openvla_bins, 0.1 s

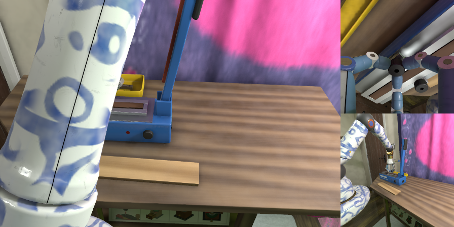R -179 -52 726, -3 76 65, 28 63 -72, 21, tips 0 -20 131, 16 8 131, -15 8 132. Base. Camera 527, 3 -76 -65

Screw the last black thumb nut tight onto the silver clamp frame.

128 129 128 128 128 128 10 128 128 128 128 128 128 128 128 128 128 128 128
